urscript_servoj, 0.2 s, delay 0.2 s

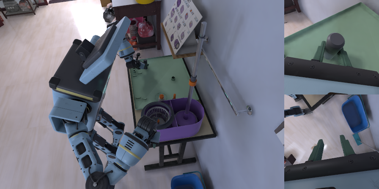R joints 97 56 -66 121 89 -104 -23, 416 -262 1005, -1 0 -100, 100 -7 -1, 45. L joints 82 92 -126 117 -12 -70 144, 267 620 773, 46 68 -58, 83 -56 0, 32. Torso joints 444. Base. Camera 511 -683 1959, -15 62 -77, 99 14 -7
servoj([1.6978, 0.9843, -1.1498, 2.1138, 1.5576, -1.8183, -0.4071]) # right
rq_move(151) # right
servoj([1.4259, 1.6035, -2.1998, 2.0472, -0.2171, -1.2160, 2.5198]) # left
rq_move(180) # left
set_torso([0.444])
set_base([0.000, 0.000, 0.0000])

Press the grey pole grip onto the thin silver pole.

servoj([1.7017, 0.9834, -1.1456, 2.1131, 1.5634, -1.8240, -0.4060]) # right
servoj([1.4262, 1.6118, -2.1923, 2.0556, -0.2148, -1.2156, 2.5089]) # left
rq_move(255) # left
set_base([0.000, 0.000, 0.0001])
